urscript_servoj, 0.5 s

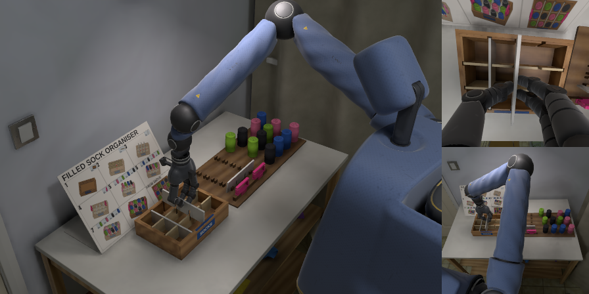R joints 117 -1 -123 102 -55 17 -93, 685 150 898, 5 -3 -100, 23 -97 4, 1, tips 0 -13 176, 15 11 178, -15 10 178. Torso joints 647. Base. Camera -331 873 1960, 62 -55 -56, -66 -75 0
servoj([2.0367, -0.0110, -2.1501, 1.7845, -0.9553, 0.2920, -1.6176])
rq_move(254)
set_thumb([0.000, -0.013, 0.176])
set_index([0.015, 0.011, 0.178])
set_middle([-0.015, 0.010, 0.178])
set_torso([0.647])
set_base([0.000, 0.000, 0.0000])

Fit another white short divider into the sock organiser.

servoj([1.9958, -0.0250, -2.1689, 1.7395, -0.9529, 0.3169, -1.6460])
rq_move(255)
set_thumb([0.000, 0.000, 0.170])
set_index([0.015, 0.001, 0.173])
set_middle([-0.015, 0.000, 0.174])
set_base([0.000, 0.000, -0.0001])
